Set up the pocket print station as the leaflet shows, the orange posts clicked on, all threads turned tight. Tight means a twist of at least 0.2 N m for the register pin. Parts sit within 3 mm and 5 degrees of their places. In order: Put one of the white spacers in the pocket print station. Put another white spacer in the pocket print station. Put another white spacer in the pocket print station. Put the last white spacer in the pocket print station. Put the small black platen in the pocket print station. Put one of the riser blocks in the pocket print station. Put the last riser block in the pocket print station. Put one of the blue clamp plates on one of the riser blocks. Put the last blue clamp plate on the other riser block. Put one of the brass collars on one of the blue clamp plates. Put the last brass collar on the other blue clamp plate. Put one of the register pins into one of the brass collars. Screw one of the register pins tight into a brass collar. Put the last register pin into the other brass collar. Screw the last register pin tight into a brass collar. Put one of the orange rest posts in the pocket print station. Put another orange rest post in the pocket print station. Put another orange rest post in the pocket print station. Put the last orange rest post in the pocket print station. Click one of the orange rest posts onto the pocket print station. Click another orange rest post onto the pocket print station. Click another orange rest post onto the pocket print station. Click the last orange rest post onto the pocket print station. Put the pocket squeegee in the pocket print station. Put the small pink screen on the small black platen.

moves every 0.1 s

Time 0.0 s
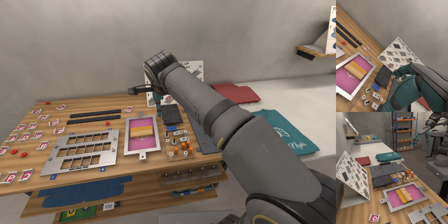C541 R493582353500600500496500600080t513490603i518589604m503590605e537549262 E498541

R500501500
B504497502
B513490508
B526481516
B538473523
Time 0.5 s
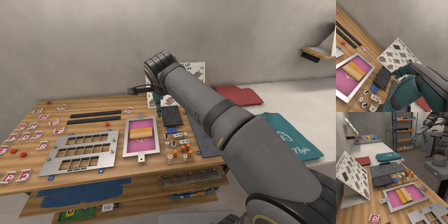C541 R493580354500600500496500600080t513490603i518589604m503590605e537547261 E498541

B546468527
B548467529
R501501501 B545469528
B537474523
B526481516
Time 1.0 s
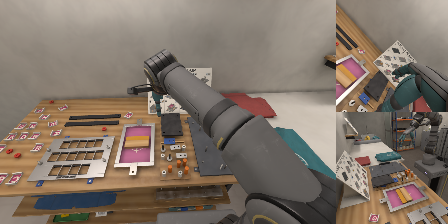C541 R491580354500600500496500600080t513490603i518589604m503590605e535547261 E498541

B513490508
hold
hold
hold
hold
hold
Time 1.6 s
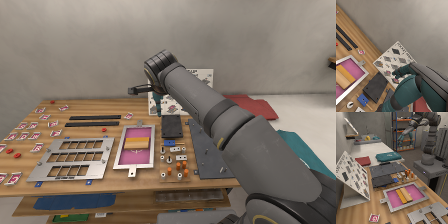C542 R493576354500600500495500600080t513490603i518589604m503590605e539544263 E498541

E505512
E514534
E521552
E522553
hold
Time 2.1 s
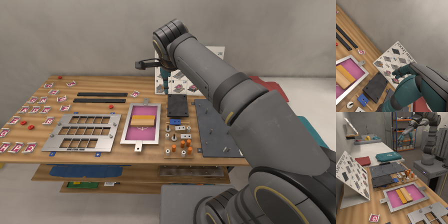C550 R499578353500600500501500600080t513490603i518589604m503590605e539545260 E501551

hold
hold
hold
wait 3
R500502500
R500507500e500506500
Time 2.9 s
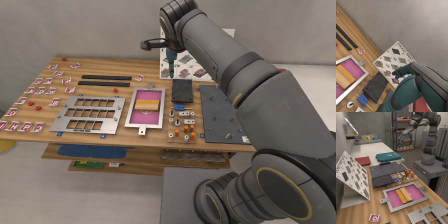C554 R501577358500600500504500600080t513490603i518589604m503590605e538544263 E503554

R500515500e500514500
R501525500e500522500
R501533501e500527499
R501535501e500529499
R500535500e500530500
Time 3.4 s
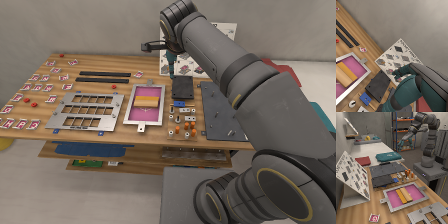C554 R504579355500600500504500600080t513490603i518589604m503590605e542545260 E503554

R500532500e500530500
R500531500e500530500
R501530500e500530500
R501530500e500530500
R501529500e500530500
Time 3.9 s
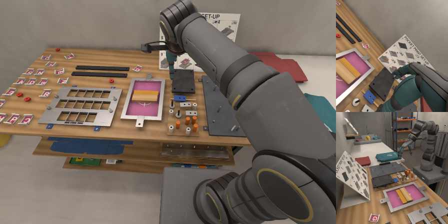C554 R505581355500600500505500600080t513490603i518589604m503590605e541545260 E503554

R500524500e500530501
R500517500e500522501
hold
hold
R501502501
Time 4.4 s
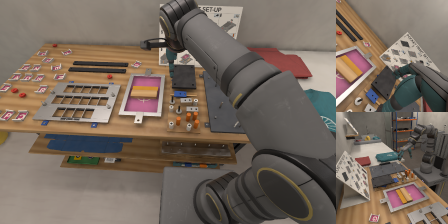C554 R505578356500600500505500600080t513490603i518589604m503590605e542546261 E503554

hold
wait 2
Rt500501501i500499501m500498500
Rt500507501i500493501m500493500
Rt500511501i500488501m500488500
Rt500514501i500490500m500488500
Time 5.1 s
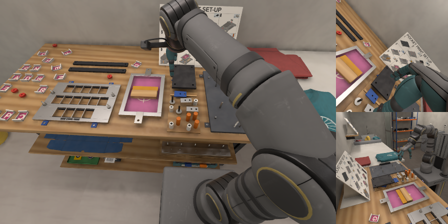C554 R505578357500600500505500600069t513498604i518579607m503581605e542546262 E503554

Rt500513500i500494499m500488500
Rt500512500i500493499m500488500
Rt500512500i500490500m500488500
Rt500512500i500489500m500488500
Rt500504500i500489500m500495500
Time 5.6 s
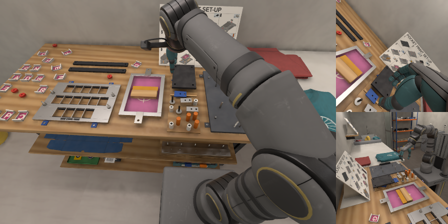C554 R505578357500600500505500600036t513516605i518566606m503563605e542546262 E503554

Rt500503500i500495500m500495500
Rm500499500
Rt501517496i500490497m500493498
Rt500502500i500498500m500499500
Rt501512497i500490498m500495499
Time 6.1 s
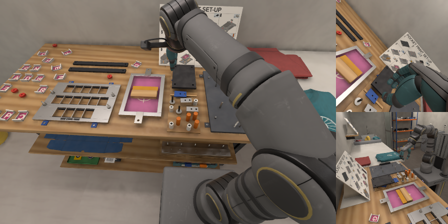C554 R505578357500600500505500600021t513524604i518557605m503558605e542546261 E503554

Rt499494501i500503501m500502501
hold
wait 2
Ri500501500
hold
R500501500
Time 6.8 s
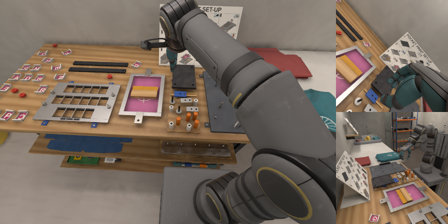C554 R505578357500600500505500600027t512519604i518559605m503560605e542546261 E503554

R500502495500494500500
R500504489500487500500
R500508484500476500500
R500513482500468500500
R500518484500462500500
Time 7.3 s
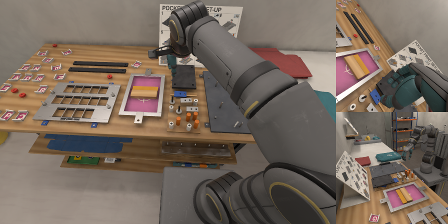C554 R505580352500600500481500598027t512519604i518559605m503560605e544546257 E503554

R500524487500460500500
R500538491500467501500
R500554494500477501500
R500565497
R501567498500494500500
